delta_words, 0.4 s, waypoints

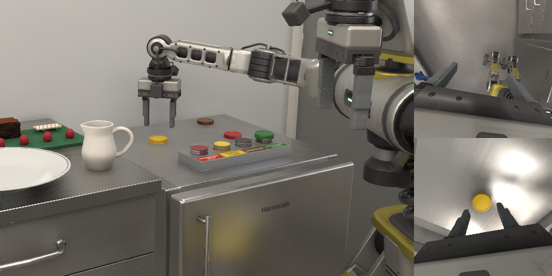R -118 461 1770, 0 100 -1, 99 0 -17, 61. L 192 207 892, 0 100 0, -19 0 98, 110. Base. Camera 516, 1 27 96, 100 -3 0

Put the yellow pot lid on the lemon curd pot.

R left 3 down 41 away 2 tipaway 0 L right 0 B500500500
